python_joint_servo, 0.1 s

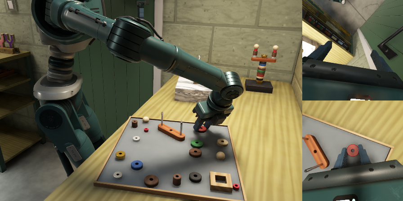R joints 77 55 -105 66 -54 70 -108, 480 -339 27, -14 48 -87, 96 29 0, 31. L joints -5 111 21 122 116 -91 37, 330 350 305, 0 0 -100, 0 100 0, 110. Torso joints 459. Base. Camera 220 -1041 436, 11 91 -40, 99 -12 1
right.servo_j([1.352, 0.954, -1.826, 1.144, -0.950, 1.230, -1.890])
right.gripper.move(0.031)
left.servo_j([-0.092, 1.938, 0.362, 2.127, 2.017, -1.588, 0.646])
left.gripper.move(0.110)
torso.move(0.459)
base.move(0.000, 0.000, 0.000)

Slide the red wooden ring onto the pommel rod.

right.servo_j([1.354, 0.955, -1.826, 1.148, -0.951, 1.231, -1.887])
right.gripper.move(0.000)
